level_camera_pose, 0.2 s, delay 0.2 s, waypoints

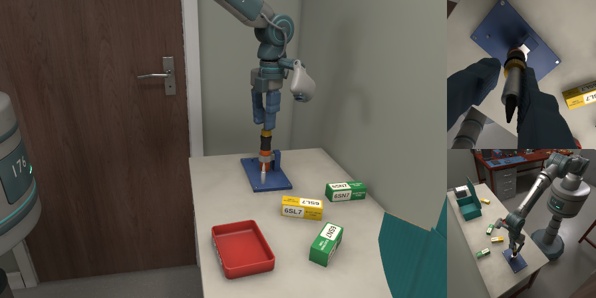R 123 315 837, 0 100 0, 60 0 -80, 26. Camera 478, 0 42 91, 100 1 0
R531579459500600500560500420026

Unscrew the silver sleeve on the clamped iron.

R531579459500600500562500421000
